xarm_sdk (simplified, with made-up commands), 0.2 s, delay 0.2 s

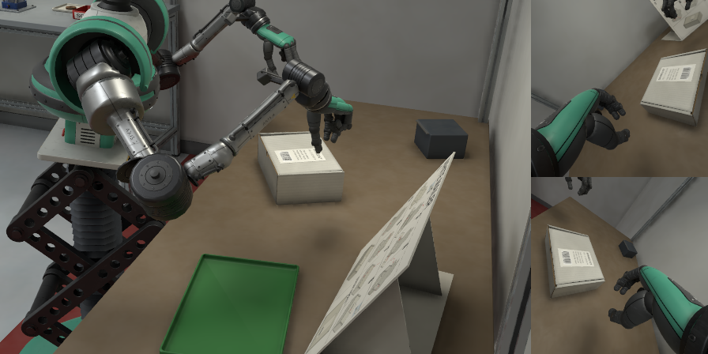R 503 -180 203, 10 13 -99, 58 80 16, 35, tips 15 22 124, 24 72 126, 6 72 126, -10 40 66, -22 39 60. L 443 265 210, 17 -10 -98, -83 51 -20, 26, tips 15 -26 124, 23 -67 125, 6 -67 125, -10 -40 66, -21 -40 59. Base. Camera 294 -1463 748, 6 90 -44, 100 -5 4
right.set_servo_cartesian([502.5, -179.7, 203.2, 170.7, 0.3, 143.6])
right.set_gripper_position(311)
right.move_thumb(14.7, 22.0, 124.3)
right.move_index(23.8, 71.7, 125.8)
right.move_middle(6.4, 72.5, 125.7)
right.move_ring(-9.7, 40.3, 65.9)
right.move_little(-21.6, 38.9, 59.9)
left.set_servo_cartesian([443.3, 265.3, 209.6, -168.5, 0.0, -121.7])
left.set_gripper_position(229)
left.move_thumb(15.3, -26.4, 124.4)
left.move_index(23.4, -67.3, 125.4)
left.move_middle(6.3, -67.3, 125.3)
left.move_ring(-10.0, -40.0, 66.0)
left.move_little(-21.2, -39.6, 59.3)
base.move(0.0, 0.0, 0.0)

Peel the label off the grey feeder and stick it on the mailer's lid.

finish()
